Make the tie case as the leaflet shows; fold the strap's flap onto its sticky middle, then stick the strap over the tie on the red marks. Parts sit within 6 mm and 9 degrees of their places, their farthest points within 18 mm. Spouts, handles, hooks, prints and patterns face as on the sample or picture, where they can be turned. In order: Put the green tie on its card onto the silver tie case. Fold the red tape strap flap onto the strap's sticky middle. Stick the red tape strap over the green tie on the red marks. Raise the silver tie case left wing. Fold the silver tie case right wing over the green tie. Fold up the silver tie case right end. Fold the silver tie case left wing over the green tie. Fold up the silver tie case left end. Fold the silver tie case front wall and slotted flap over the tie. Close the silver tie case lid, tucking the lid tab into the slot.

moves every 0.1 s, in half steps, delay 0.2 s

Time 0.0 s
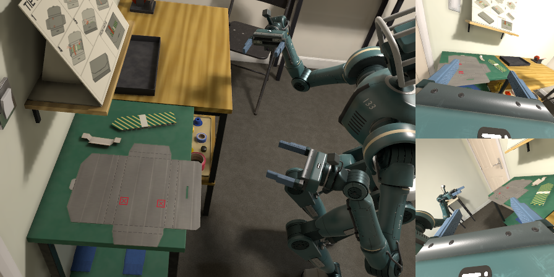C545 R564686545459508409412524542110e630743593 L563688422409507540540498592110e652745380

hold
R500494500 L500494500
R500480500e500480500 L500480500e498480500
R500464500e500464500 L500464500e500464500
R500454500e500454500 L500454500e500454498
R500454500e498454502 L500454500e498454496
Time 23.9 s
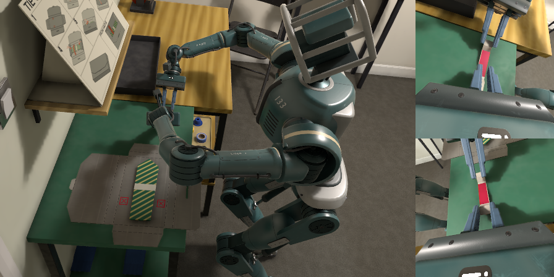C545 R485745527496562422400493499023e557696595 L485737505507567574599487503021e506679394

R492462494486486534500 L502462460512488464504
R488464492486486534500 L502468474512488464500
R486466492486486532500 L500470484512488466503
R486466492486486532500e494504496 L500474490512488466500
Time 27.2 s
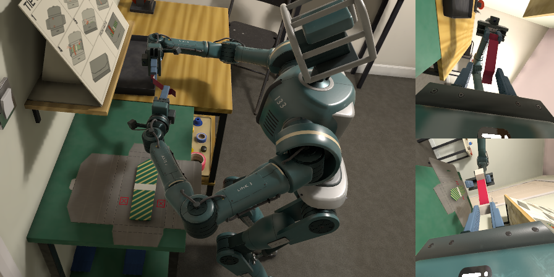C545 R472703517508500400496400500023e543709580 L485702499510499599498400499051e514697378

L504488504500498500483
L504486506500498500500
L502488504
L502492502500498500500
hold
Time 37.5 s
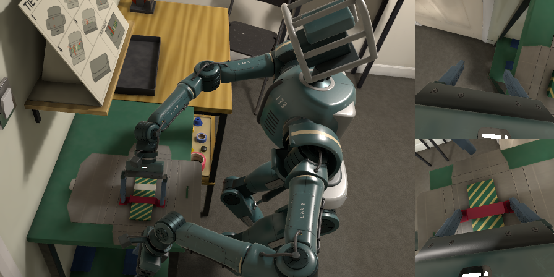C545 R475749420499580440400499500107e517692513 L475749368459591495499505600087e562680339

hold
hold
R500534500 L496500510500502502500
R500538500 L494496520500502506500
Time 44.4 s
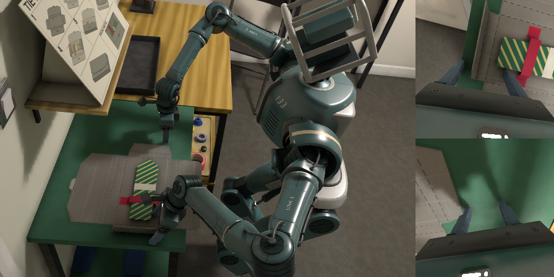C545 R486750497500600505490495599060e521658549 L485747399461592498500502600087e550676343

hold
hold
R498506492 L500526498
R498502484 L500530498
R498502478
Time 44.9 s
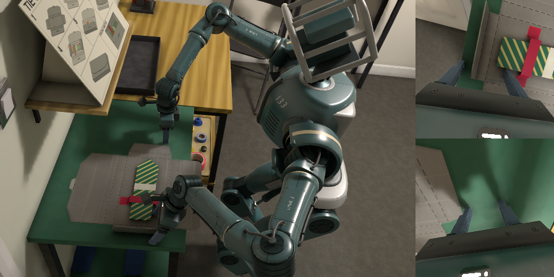C545 R486750497500600504490496599060e521658549 L485747399461592498500502600087e550676343

R496500482502498502500
R496500488500498516500
R498498492496498530500
R498498494494498536500e512480516
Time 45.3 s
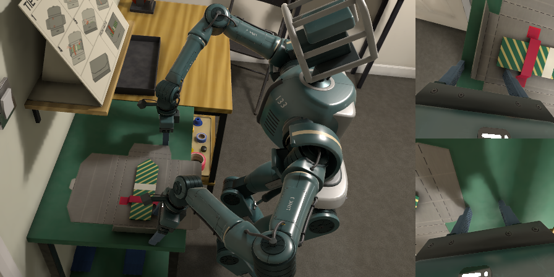C545 R486750494495600506489494599060e521657546 L485747399461592498500502600087e550676343

R498498494494498536500e510494524
R498498494494500536500e506502522
R500496494494502536500
R504494492496508530500
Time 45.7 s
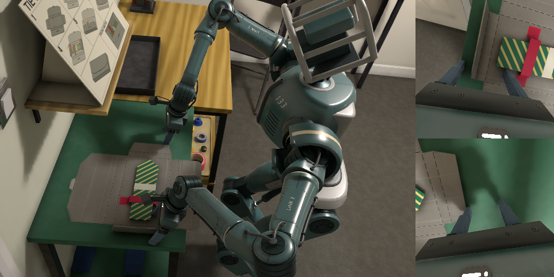C545 R486749494469595503491494599060e523654550 L485747399461592499500502600087e551676343

R506490490496514522500
R506484488498510512500
R502478486
R502478482
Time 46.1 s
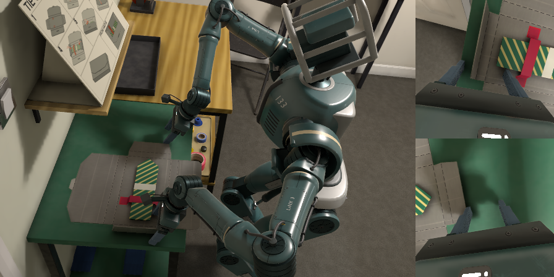C545 R487747493452588505500494600060e523652549 L485747399461592499500501600087e550676343

R502480478
R502488470
R502498462
R502508456
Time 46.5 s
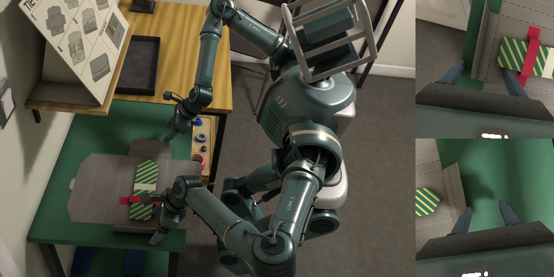C545 R487742490452588506501494600060e524650547 L485747399461592498500502600087e550676343

R502516456498498496500
R498520462494500498500
R498524462488500498500e490518484
R496518460480498500500e494518498
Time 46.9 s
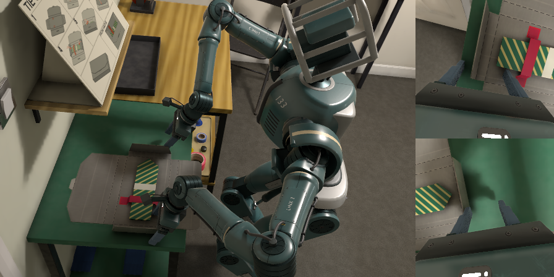C545 R487744482453588503500496600060e521653541 L485747399461592499500501600087e550676343

R496508456476498500500
R496506454480500498500
R496510456486500498500
R498514462
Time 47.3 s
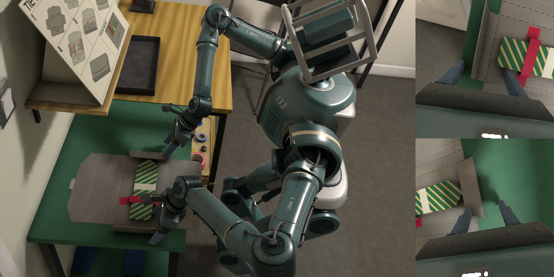C545 R487746474453588491500510600060e520656541 L485747399461592499500501600087e551677343

R498514466
R496510478
R498506484
R498504488
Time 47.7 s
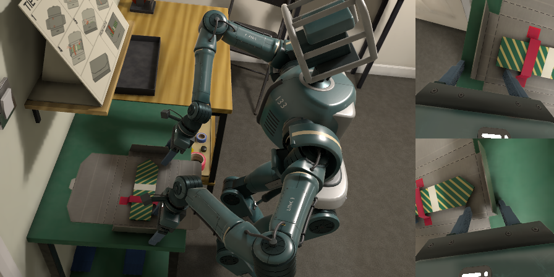C545 R487748467453588488500513599061e518659538 L485747399461592499500501600087e551677343

R498500490
R498496488
R498492486
R498490482e502490492
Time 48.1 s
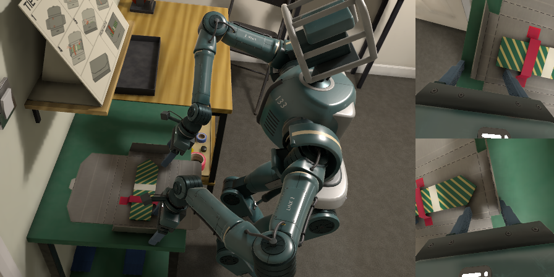C545 R487748466453588489500512599061e518660536 L485747399461592499500502600087e551677343

R498490476
R498492470
R498494464
R498498458
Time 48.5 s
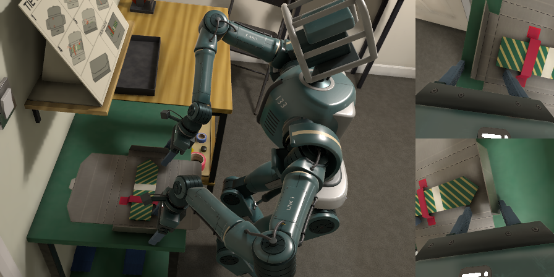C545 R487745465453588491501511599062e519657534 L485747399461592498500502600087e550676343

R498506464
R498506476
R498504480
R498496476
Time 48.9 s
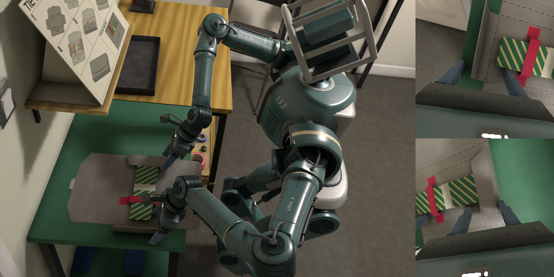C545 R487745459453588489500513599061e518659529 L485747399461592499500501600087e551677343

R498490472
R498488470
R496494478
R496498488
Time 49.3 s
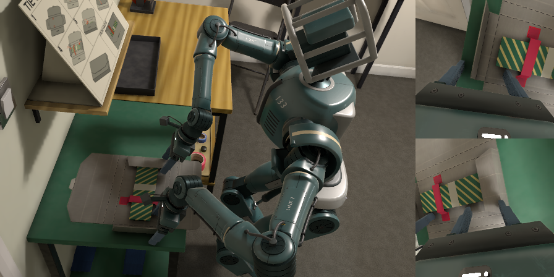C545 R487743454453588488500513599060e518659526 L485747399461592499500501600087e551676343

hold
hold
hold
hold
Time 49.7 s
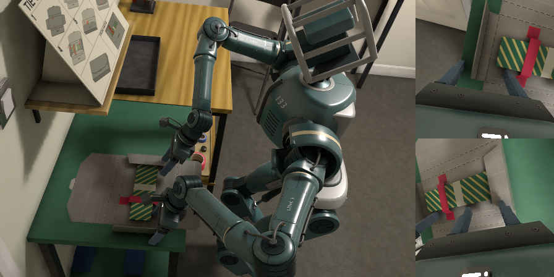C545 R487742452453587488500514599060e518659525 L485747399461592499500501600087e551677343

hold
R494504500
R494506500
hold
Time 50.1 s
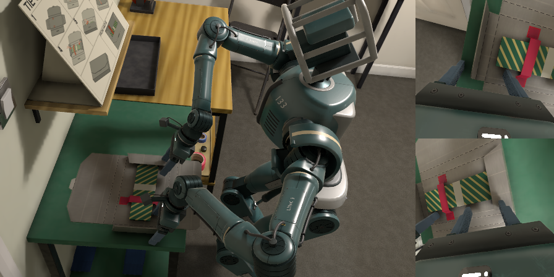C545 R487742452453587488500514599060e518659525 L485747399461592499500501600087e551677343

hold
hold
hold
R496492490 L500512496492500500491
R496480482500500500505 L500496496492500502478
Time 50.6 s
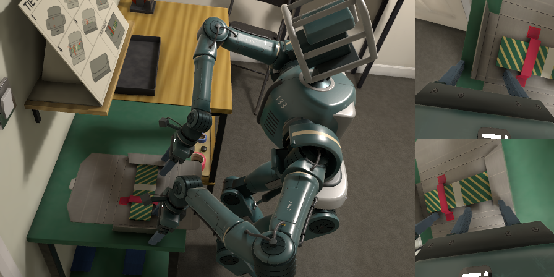C545 R487743452453587488500514599060e518659525 L485747399461592499500501600087e551677343

R498474480502500500500 L500490492494500506500
R502474482504500500511e506482482 L498486490496500510464
R502474484506500500500e508480476 L498488488500500512500
R502476486508500500507 L500494488502500514460
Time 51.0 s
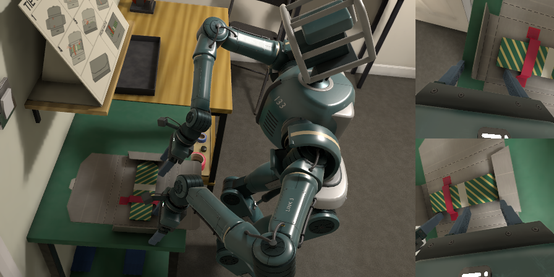C545 R486739449453588489500513599070e519657522 L485746398458591497500503600087e553677342

R506480488506500500500 L500498488504500512460
R510484492506500500505 L500498488504500512460
R516492498506500500500 L500498492504500508462
R522498502506500498505 L502500494502500504462
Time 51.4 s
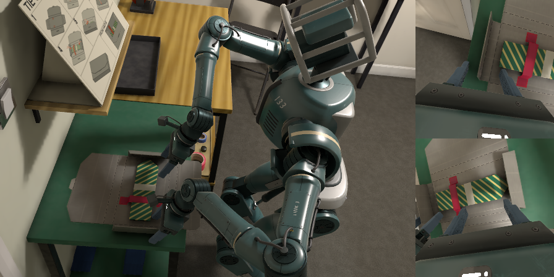C545 R487733446453588493500508600085e520654518 L485745395450587499499501600060e559679339

R526500504504500498500
R526502506504500498505 L500502498500500502471
R526504508
R526504508504502498505 L498502500500500500481
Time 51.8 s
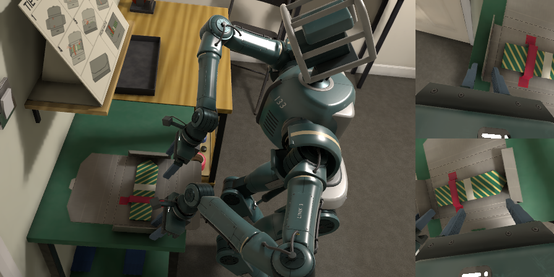C545 R492733447454589496500504600095e521652517 L485744394447585500500500600024e561680339

R528502508 L496500502500504500500
R528504506504500498505 L490500500500506500500
R528504506504500498500 L482500502500512500500
R526504506504500498503 L474500504500520500500
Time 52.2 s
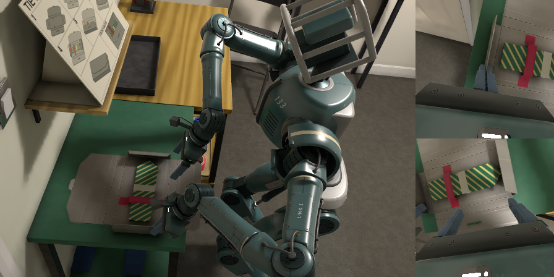C545 R498733448455589499501502600105e521651517 L484744395447585501501500600001e561680339

R524504508 L470500502500524500500
R518502506502502500500 L468500504500524500500
R512502502502502500500 L468500506500524500500
R506502500 L470500506500524500500
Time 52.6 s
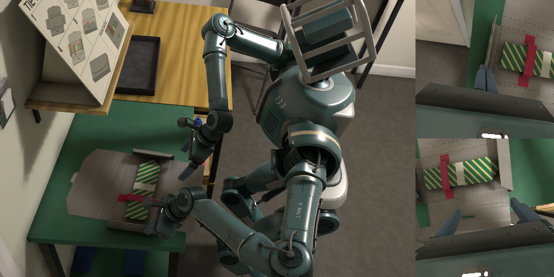C545 R503734450456590501501500600109e522650516 L479744395448585509515500599001e559679340

L470500506500524500500
L470500508498522500500
L468502510498522500500e474484510
R500500500 L468502512500524500500
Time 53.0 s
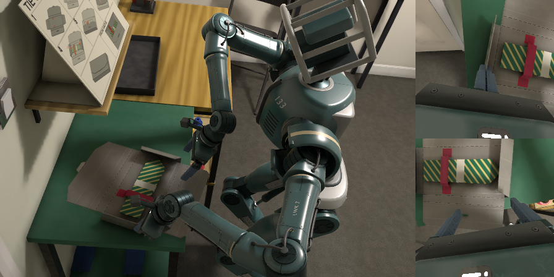C545 R504734450456590502502499600109e522650516 L473744396450585517530499595001e556678340

L470500512500524500500
L470500514500524500500
L470500516500524500500
L470502516500524500500
